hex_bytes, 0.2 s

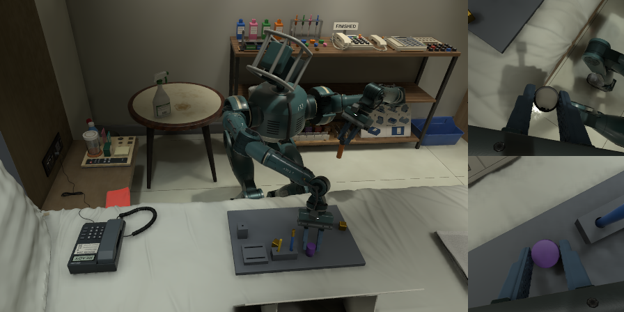R 295 916 763, -6 88 -46, -99 0 14, 33. L 466 737 1154, -40 89 -22, -50 -1 87, 27. Base. Camera 1547, 2 59 81, 100 -4 0

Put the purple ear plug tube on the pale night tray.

800800800800800800C1A800800800800800800C74800800800
